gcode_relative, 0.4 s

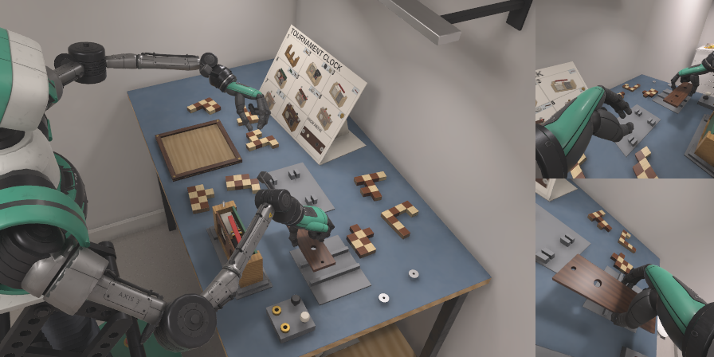R 600 -139 106, 0 -1 -100, 100 -1 0, 55, tips 15 9 124, 23 79 125, 6 79 125, -10 42 56, -22 41 51. L 597 218 207, -6 -63 -78, -88 40 -25, 14, tips 15 -32 124, 24 -61 126, 7 -61 125, -10 -40 66, -22 -39 59. Base. Camera 197 -835 1096, 28 66 -70, 92 -39 0

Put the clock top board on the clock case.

T1 G91 G1 X-69.6 Y35.3 Z42.7 A-0.4 B0.0 C-0.1 S39.9
T1 M100 (ring) -0.9 0.8 -0.6
T1 M100 (little) -0.4 0.9 -1.1
T2 G91 G1 X0.0 Y0.0 Z0.0 A0.0 B0.0 C0.0 S13.9
